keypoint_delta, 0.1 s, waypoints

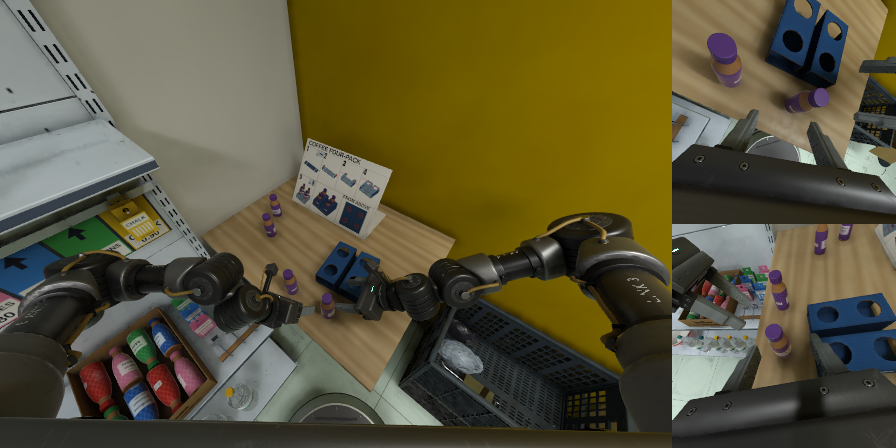R 28 584 283, -69 64 33, 43 0 90, 68. L -102 609 261, 41 83 38, 88 -25 -41, 68. Base. Head 1 47. Camera 731, 0 73 68, 100 0 0

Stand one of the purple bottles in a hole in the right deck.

R493498482497496507501495505 L466521506476513526469487522 B500500500 E503500
